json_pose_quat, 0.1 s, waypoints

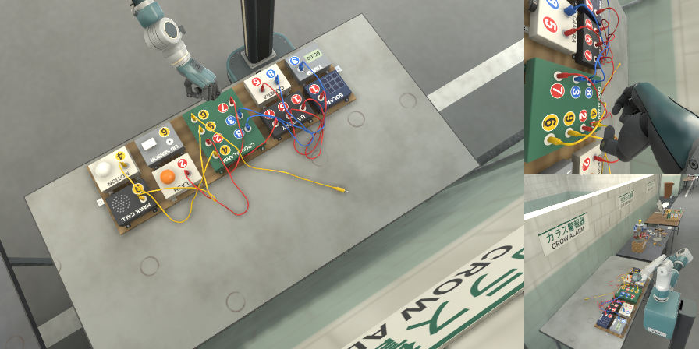R 364 -473 173, 39 -36 -85, 65 76 -2, 11, tips 17 28 106, 17 65 108, 7 44 74, -10 40 66, -22 39 60. Base. Camera 869 -568 1187, -20 12 -97, 52 86 0
{"arm": {"position": [0.364, -0.473, 0.173], "rotation": [0.255, 0.332, 0.902, -0.103], "gripper": 0.011, "thumb": [0.017, 0.028, 0.106], "index": [0.017, 0.065, 0.108], "middle": [0.007, 0.044, 0.074], "ring": [-0.010, 0.040, 0.066], "little": [-0.022, 0.039, 0.060]}, "base": [0.000, 0.000, 0.000]}

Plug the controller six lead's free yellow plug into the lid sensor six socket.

{"arm": {"position": [0.378, -0.450, 0.205], "rotation": [0.053, 0.277, 0.959, -0.020], "gripper": 0.012, "little": [-0.021, 0.039, 0.060]}}
